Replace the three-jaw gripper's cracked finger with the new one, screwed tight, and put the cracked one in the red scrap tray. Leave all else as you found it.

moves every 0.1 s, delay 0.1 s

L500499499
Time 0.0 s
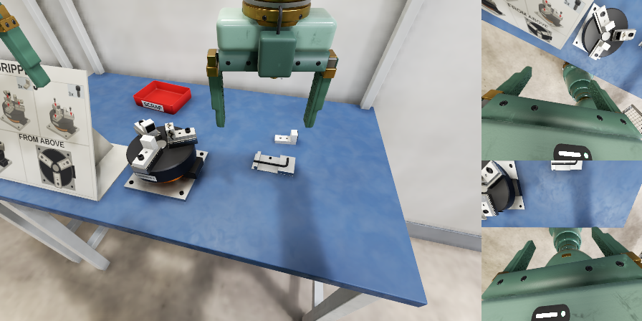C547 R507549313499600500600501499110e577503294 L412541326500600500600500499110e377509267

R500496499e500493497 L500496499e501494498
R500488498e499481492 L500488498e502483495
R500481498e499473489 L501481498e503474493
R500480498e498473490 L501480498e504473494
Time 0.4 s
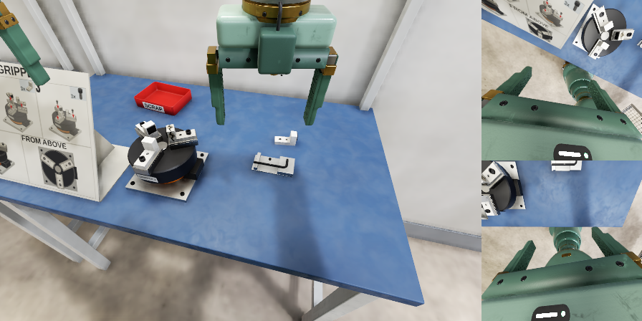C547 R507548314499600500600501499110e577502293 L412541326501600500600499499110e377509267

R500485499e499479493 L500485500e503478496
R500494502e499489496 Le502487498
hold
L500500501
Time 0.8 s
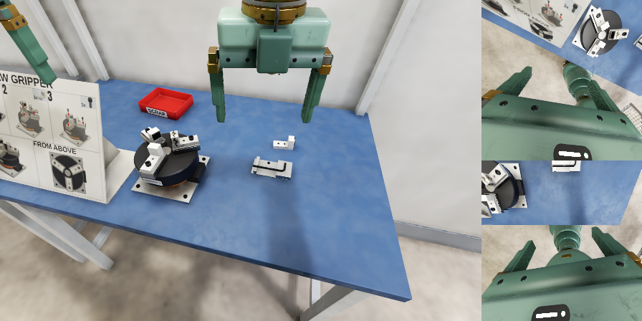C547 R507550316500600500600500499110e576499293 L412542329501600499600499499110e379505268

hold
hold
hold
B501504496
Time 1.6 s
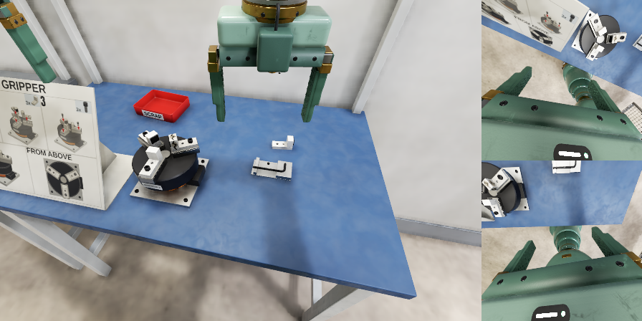C547 R507549316499600500600501499110e577499293 L412541329500600500600500499110e380505266

B518546456
B521552449
B523556445
B524560442
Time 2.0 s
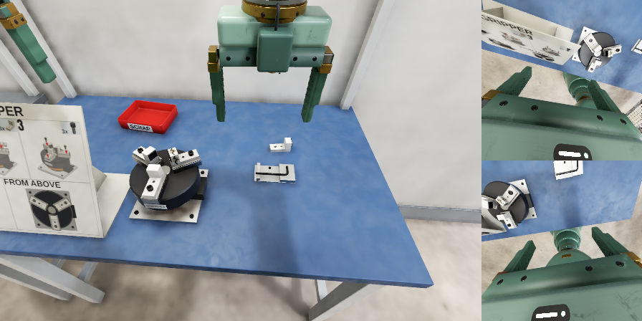C547 R507549316499600500600501499110e578499293 L412542329500600500600500499110e381505265

B525561440
B525560441
B524560443
B523557446
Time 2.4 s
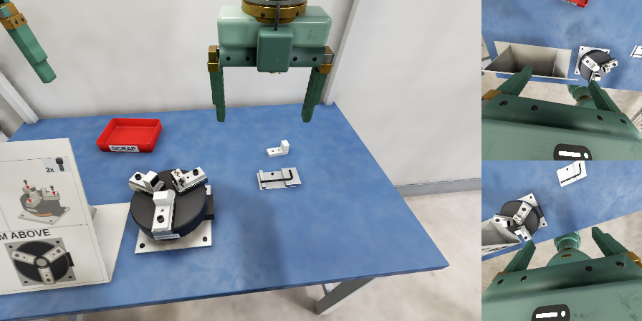C547 R507549316499600500600501499110e578498293 L412542329501600500600499499110e381505264

B521551450
B518545456
B515539463
B511530471
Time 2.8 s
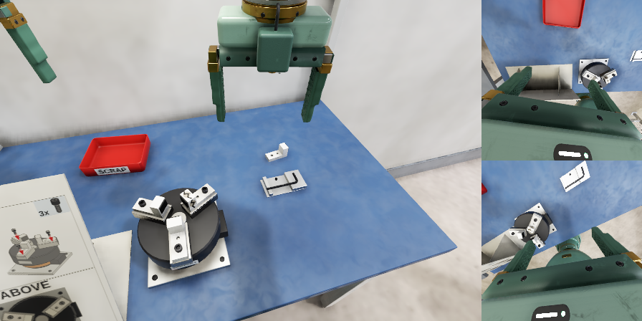C547 R507549316499600500600501499110e577498292 L412542329501600499600499499110e381505265

B507521480
B504511490
hold
hold
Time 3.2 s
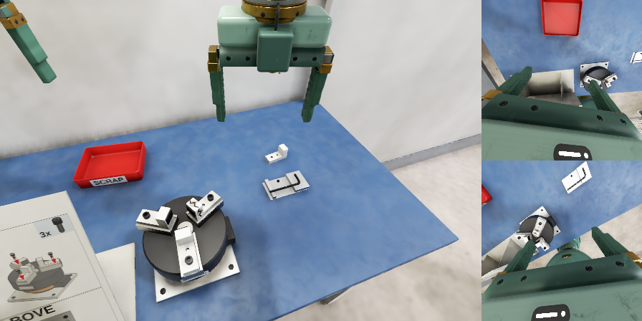C547 R507549316500600500600500499110e577498292 L412542329501600500600499499110e379505268

hold
L499500499
hold
hold
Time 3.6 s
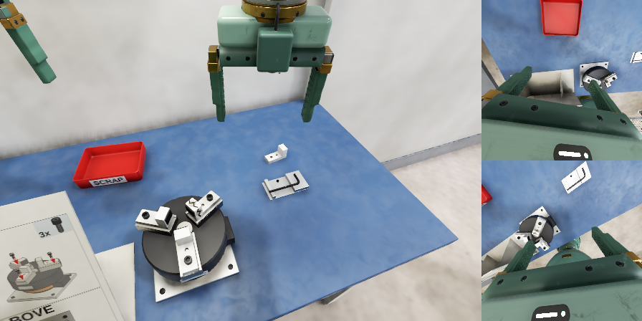C547 R507549316499600500600501499110e576498292 L412542329501600500600499499110e379505268

hold
R499501499500505500460
R498503499500512500460
R496505499500522500460
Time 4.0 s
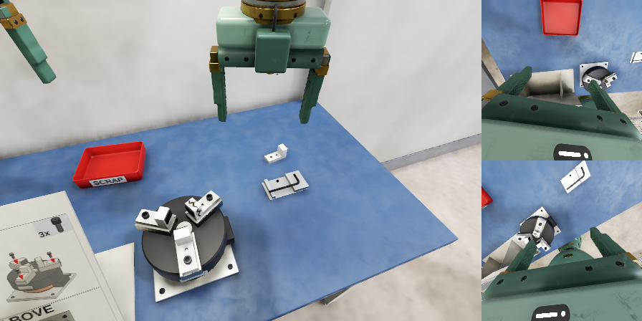C547 R507550316499600500600501493089e576499292 L412542329501600500600499499110e379505268

R495507499500532500460
R493510499500543500460
R491513498500551500500
R491514498500555500500
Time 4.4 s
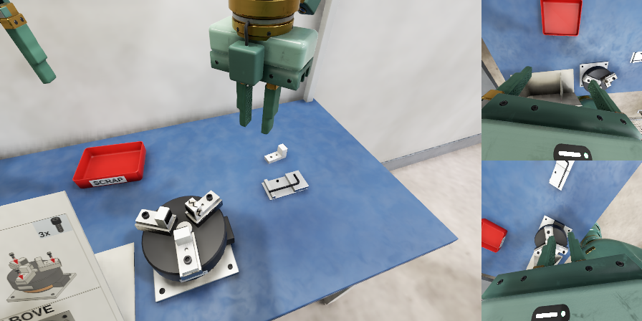C547 R504554316500600500581500441025e574501294 L412542329500600500600500499110e379505268

R491513498501555500500
R491513498501555500500
R491513498500555500500
R491513498500556500500
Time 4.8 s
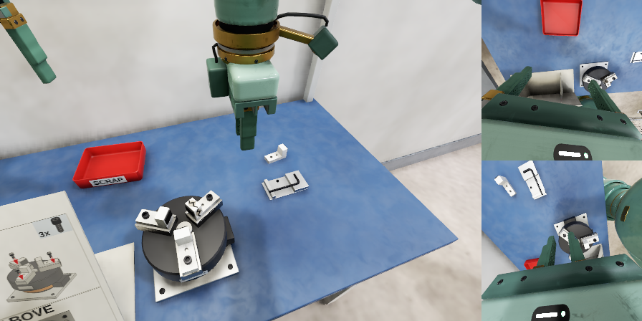C547 R500560315500600500509500400025e571505297 L412542329500600500600500499110e379505268

R491514498500556500500
R491513498501556500500e492517508
R491513498501556500500e493516507
R490514498500555500500e492515506
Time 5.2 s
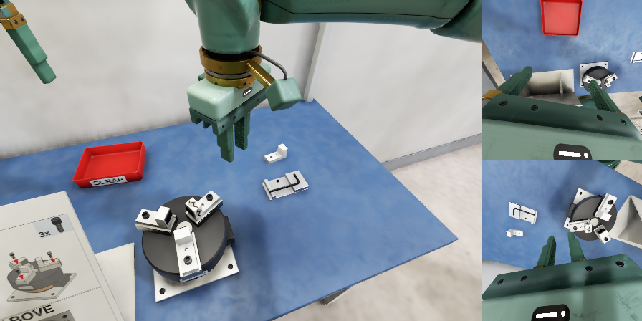C547 R496566314500600500430500429025e568511300 L412542329500600500600500499110e379505268

R490514499500555500500
R491513499501556500500
R491513498501556500500
R491514498500556500500
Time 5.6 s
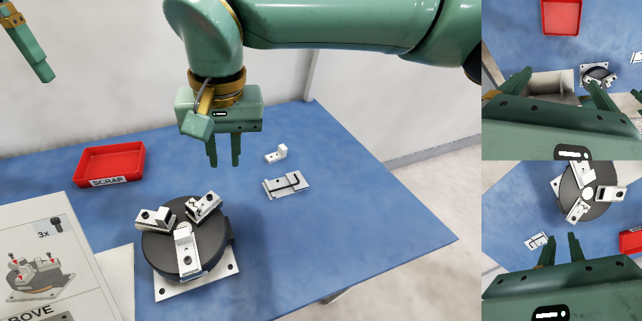C547 R492572314500600500400500506025e564517302 L412541329500600500600499499110e379505268

R491514498500556500500
R490513498501556500500
R490513498501556500500e490523504
R491513498500555500500e491523503
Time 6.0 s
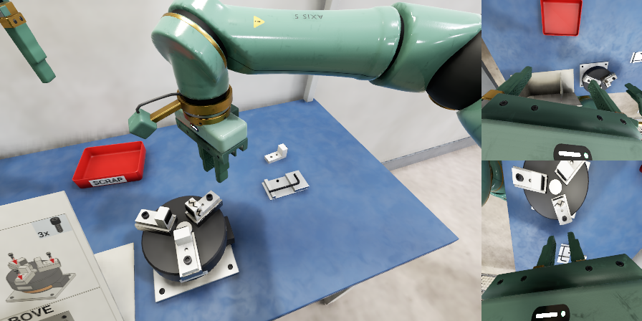C547 R487579313500600500440500580025e560525304 L412541329500600500600500499110e379505268

R492513499500552500500
R493514499500543500500
R494514499500533500500
R497512499501519500500
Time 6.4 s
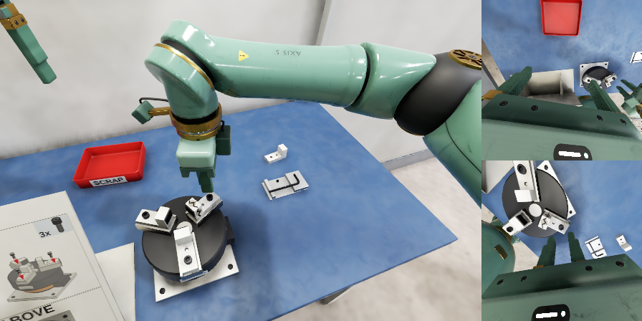C547 R484585313500600499507501600025e556535306 L412542329501600500600499499110e379505268

R499511499501508500500
R500506499
R500503499
R500501500500500501500
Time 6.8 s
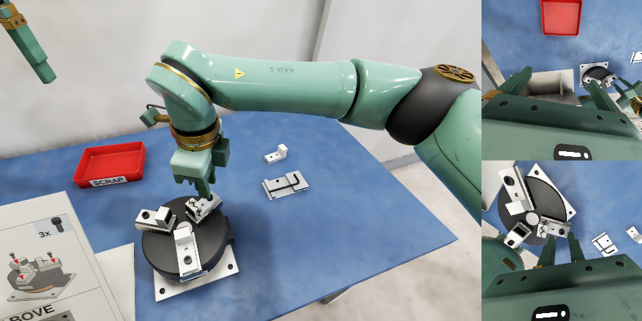C547 R483589313500600500520500598025e555538306 L412542329501600500600499499110e379505268

hold
R500499500500500500500
hold
hold
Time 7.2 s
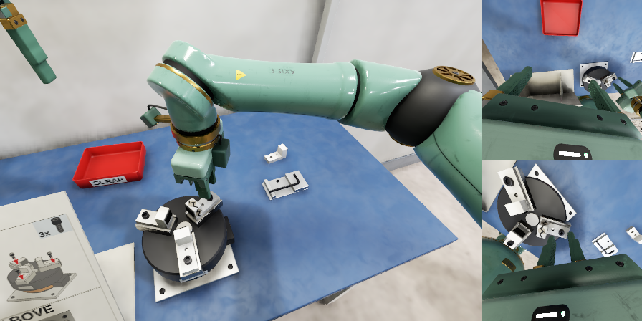C547 R483590313500600500520500598025e555539306 L412542329501600500600499499110e379505268

hold
R501503499
R501507499
R501513500
R501516500
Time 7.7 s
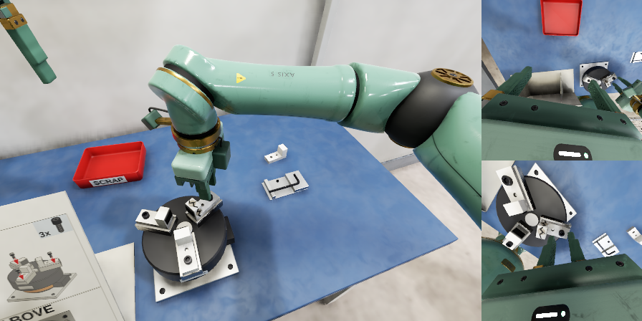C547 R483591313500600500520500598025e555540306 L412542329501600500600499499110e379505268

R500514499
R500509499
R500504499
hold
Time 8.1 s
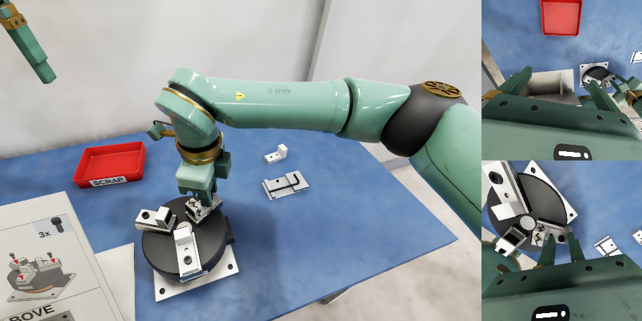C547 R483597313500600500520500598025e556544306 L412542329501600500600499499110e379505268

hold
R500499500500500500475
hold
R500500499
hold
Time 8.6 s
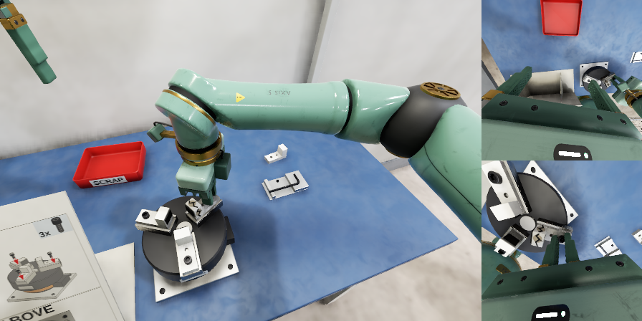C547 R483597313500600500520500598011e556544306 L412542329501600500600499499110e379505268

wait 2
R501500500500477500500
R501500500500455500500
R501500500500448500500
R501500500500447500500
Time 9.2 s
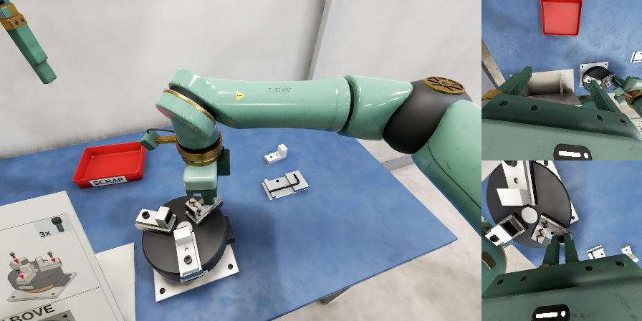C547 R483597313500600500486500599011e556541306 L412542329501600500600499499110e379505268

R501500500500447500500
R501500500500447499500
R501500500500447499500
R501500500500447500500
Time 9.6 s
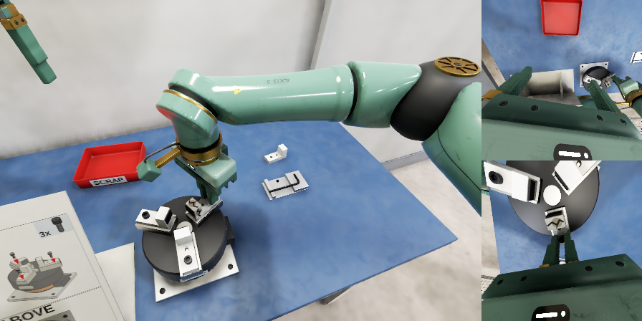C547 R483597313500600499419500559011e555536306 L412542329501600500600499499110e379505268

R501500500500447500500
R501500500500448500500
R501500500500447500500
R501500500500447500500
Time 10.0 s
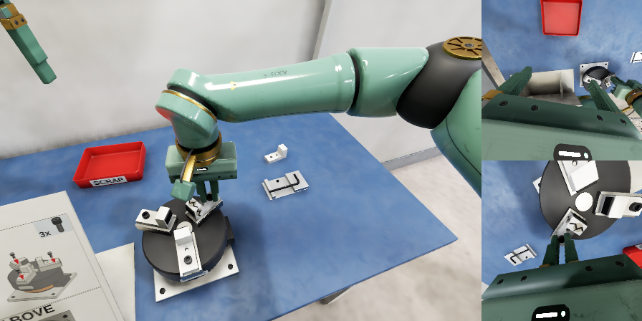C547 R483597313500600499402500481011e555531305 L412542329501600500600499499110e379505268

R501500500500448500500
R501500500500448500500e501495499
R501500500500448500500
R501500500500448500500
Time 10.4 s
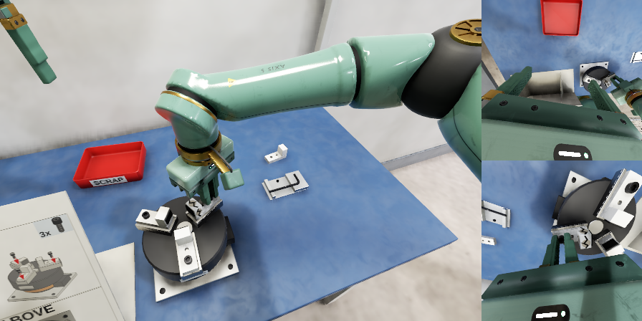C547 R483597313500600500446500416011e554527305 L412542329501600500600499499110e379505268

R501500500500447500500
R501501499500448500500
R501501499500448500500
R501501499499447500500
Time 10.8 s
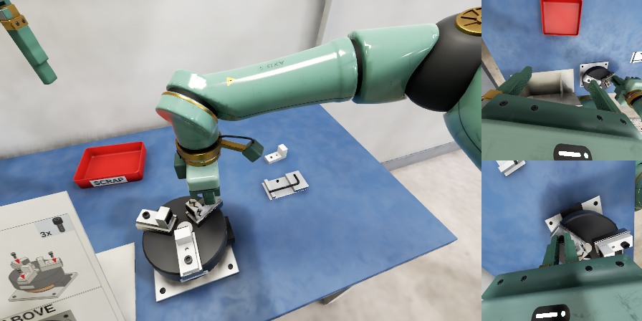C547 R483597313500600500523500403011e554524304 L412542329501600500600499499110e379505268

R501501499499448500500
R501501499500447499500
R501501499500447499500
R501501499500448500500
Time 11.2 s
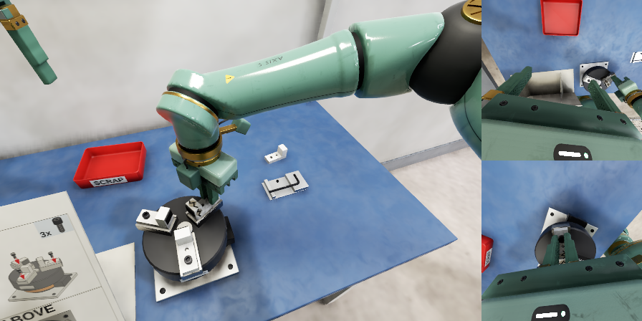C547 R483597313500600500587501450011e553522304 L412542329501600500600499499110e379505268

R501501499499448500500
R501501499499451499500
R501501499500470499500
R501501499500490500500
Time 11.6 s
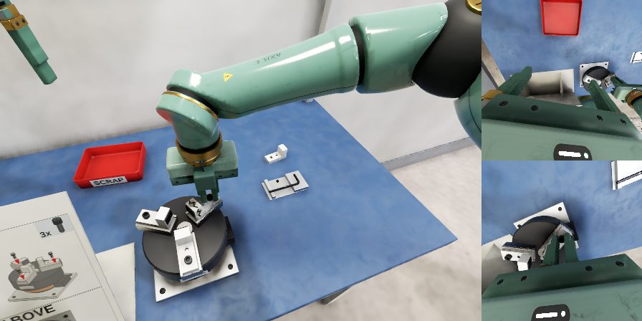C547 R483597313500600500596500526011e552520303 L412542329501600500600499499110e379505268

hold
hold
R501501499500501500514
R501501499500501500513
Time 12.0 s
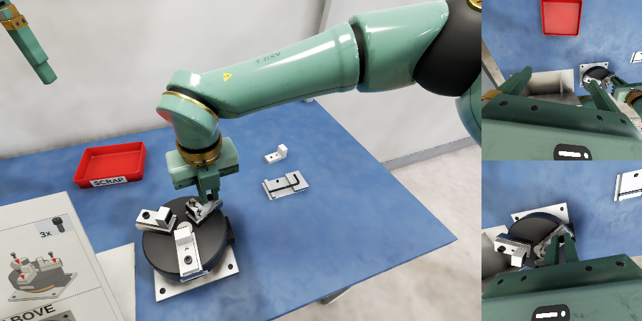C547 R483597313500600500594500535011e552519303 L412542329501600500600499499110e379505268

hold
hold
R500499500500504500500
R500499500500522500500
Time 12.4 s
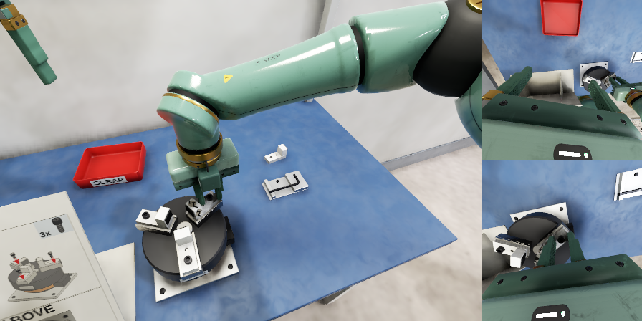C547 R483598313500600500594500534024e552520303 L412542329501600500600499499110e379505268

R500499500500542500500
R501500499500551500500e503507502
R501500499500552500500
R500500500500552500500
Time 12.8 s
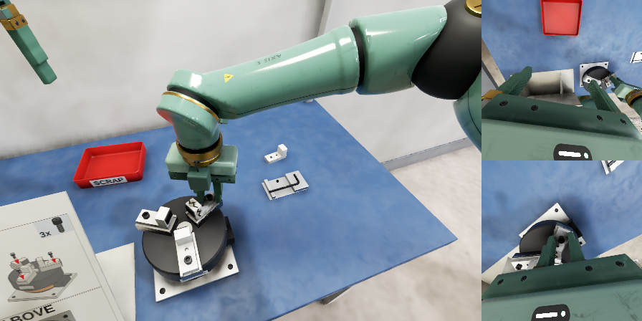C547 R484597313500600500598500481024e553521303 L412542329501600500600499499110e379505268

R500499499500552500500
R500499499501552500500
R500500500501552499500
R500500500500552500500
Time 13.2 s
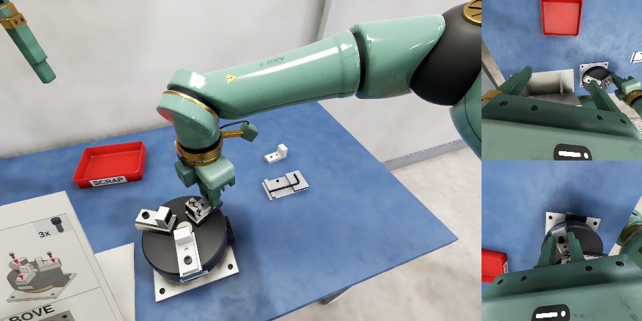C547 R484597313500600500555500416024e553523304 L412542329501600500600499499110e379505268

R500500499500552500500
R500500499500553500500
R500499500501553500500e501510502
R500499500501552500500
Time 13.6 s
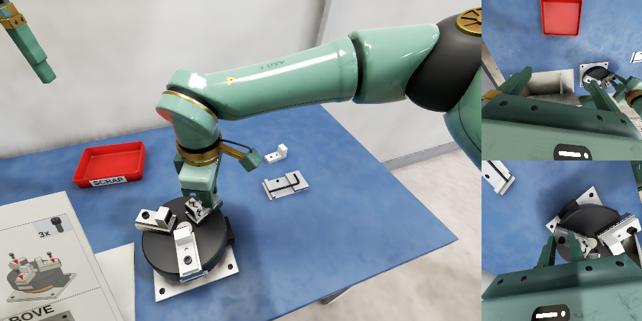C547 R484597313500600500478500403024e554525304 L412542329501600500600499499110e379505268

R500500499501552500500
R500500499500552500500
R500500500500552500500
R500499500501552500500
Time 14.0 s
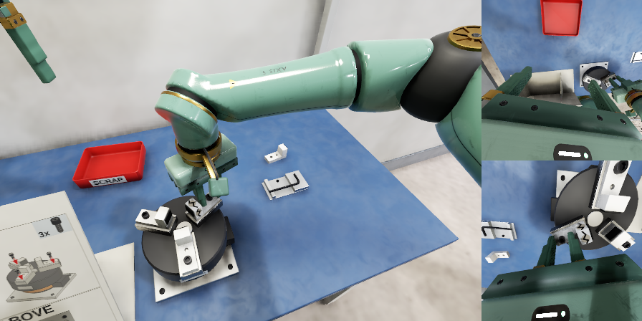C547 R483597313500600500414500448024e555529305 L412542329501600500600499499110e379505268

R501499499500552500500
R500499499500552500500
R500500500500552500500
R500500500500552500500
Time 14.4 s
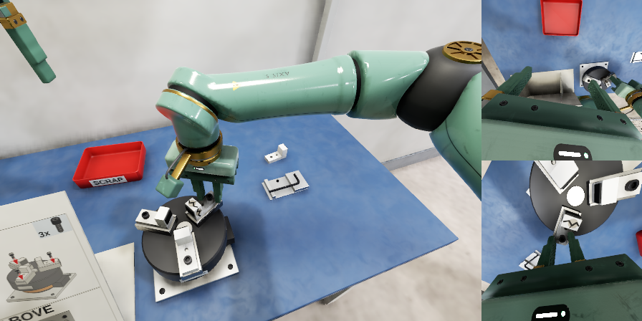C547 R484597313500600500404500526024e555533305 L412542329501600500600499499110e379505268

R500500499500552500500
R500500499500552500500
R500499500500552500500e500515500
R500499500501552500500
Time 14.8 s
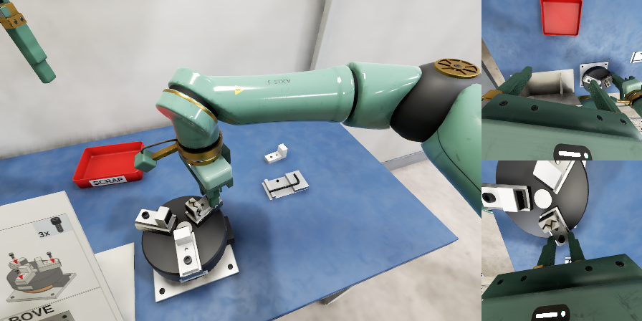C547 R484597313500600500452500588024e556538306 L412542329501600500600499499110e379505268

R500500499500549499500
R500500499500530500500
hold
R501500499500501500500
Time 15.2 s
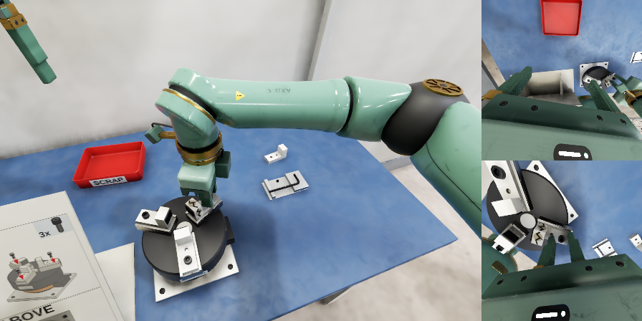C547 R483597313500600500516500599024e556543306 L412542329501600500600499499110e379505268

R500500499500500500476
hold
R500500500
hold
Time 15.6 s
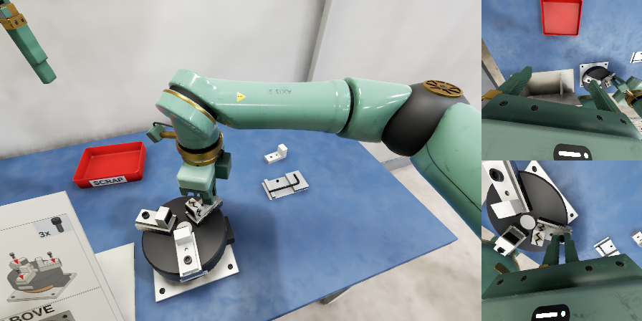C547 R483597313500600500518500598011e556543306 L412542329501600500600499499110e379505268

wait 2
R500500500500477500500
R500500500500455500500
R500500500500449499500
R500500500500448499500
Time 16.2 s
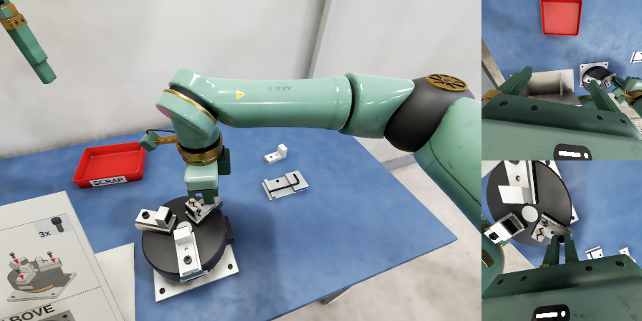C547 R483597313499600500483500599011e556541306 L412542329500600500600500499110e379505268

R500500500500448500500
R500500500500448500500
R501500499500448500500
R501500499500448500500
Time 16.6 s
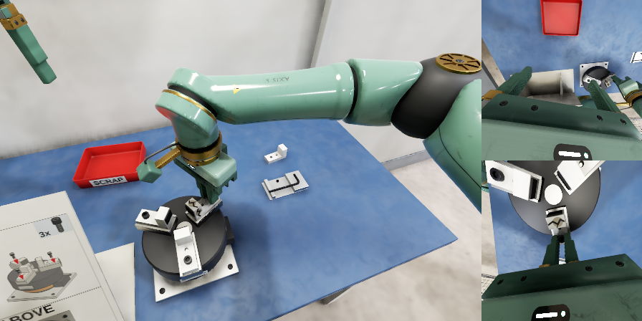C547 R483597313500600500417500556011e555535306 L412542329500600500600500499110e379505268

R501500499500448500500
R501500499500448500500
R501500499500448500500
R501500499500448500500
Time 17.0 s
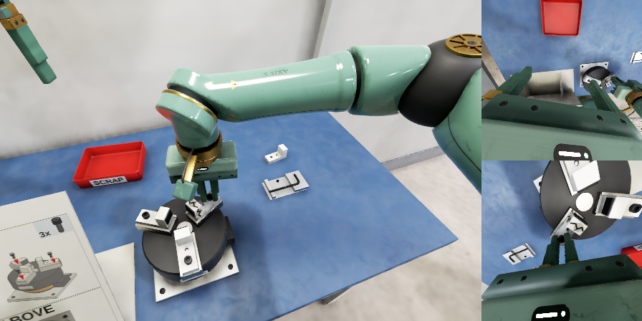C547 R483597313500600500402500479011e555530305 L412542329501600500600499499110e379505268

R501500499500448499500
R501500499500448499500
R501500499500448500500
R502500499500448500500
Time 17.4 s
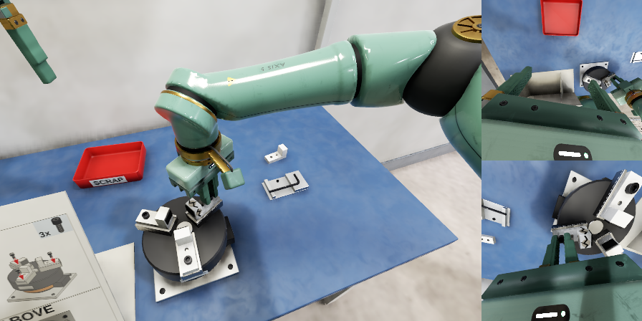C547 R483597313500600500447500415011e554526305 L412542329501600500600499499110e379505268

R502500499500448500500
R502500499500448499500e499496499
R502500499500448499500
R502500500500448499500
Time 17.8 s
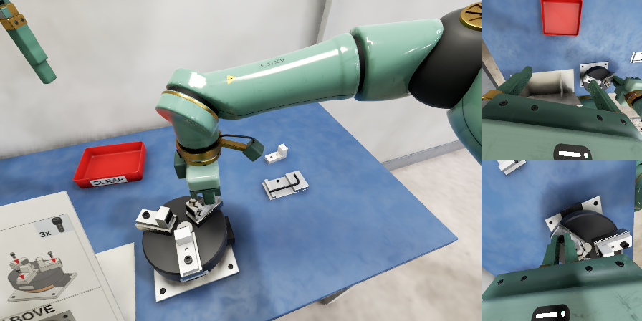C547 R483597313499600500525501403011e554524304 L412542329501600500600499499110e379505268

R502500500499448499500
R502500500499448499500
R502500500500448500500
R502500500500448500500
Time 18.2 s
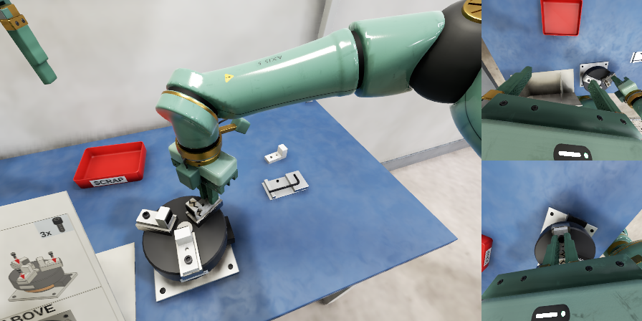C547 R483597313500600500587500451011e553521304 L412542329501600500600499499110e379505268

R501500500500448500500
R501500500500452500500
R501501500500470500500
hold
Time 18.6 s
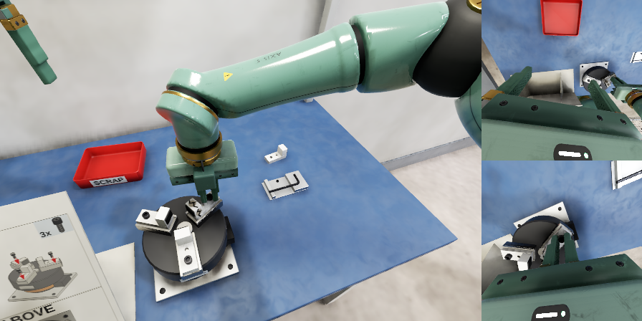C547 R483597313499600500597501526011e552520303 L412542329501600500600499499110e379505268

hold
R501501500500500499500
hold
hold
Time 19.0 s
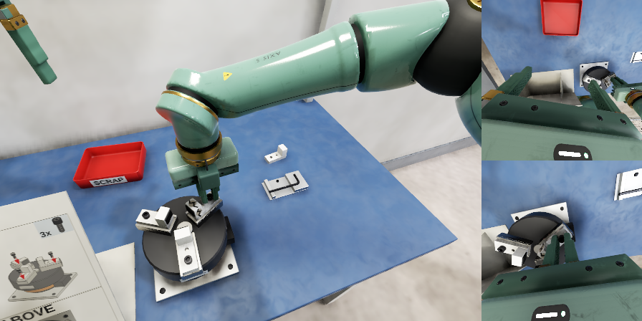C547 R483597313500600500594500535011e552519303 L412542329501600500600499499110e379505268

R501501500500501500515
R501501500500501500513
hold
hold
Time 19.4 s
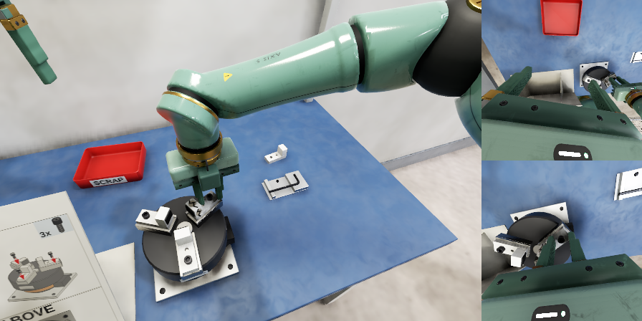C547 R483597313500600500594500535024e552520303 L412542329501600500600499499110e379505268

R500499499501504500500
R500499500501522500500
R500499500500542500500
R500499499500551500500
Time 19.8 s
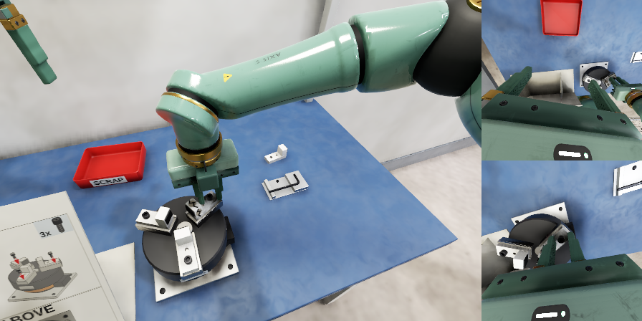C547 R483597313500600500598500520024e552520303 L412542329501600500600499499110e379505268

R501499499500552500500
R501500500500552500500e503507502
R500500500501552500500
R500500499501552500500
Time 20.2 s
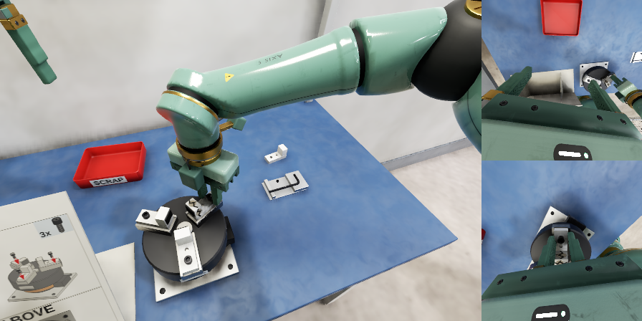C547 R484597313500600500583500445024e553521304 L412542329501600500600499499110e379505268

R500499499500552500500
R500499499500552500500
R500500500501552500500
R500500500501552500500
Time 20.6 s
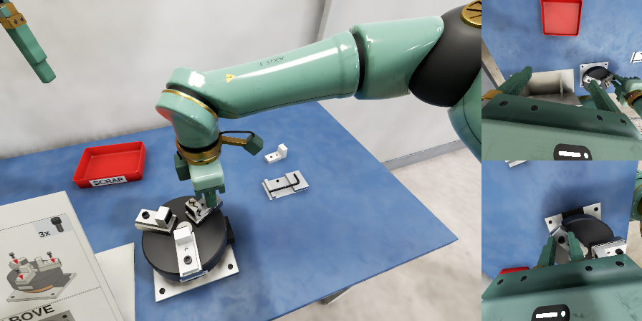C547 R484597313500600500518500402024e553523304 L412542329501600500600499499110e379505268

R500500499500552500500e502510502
R500499499500552500500
R500500500500553500500
R500500500501553500500
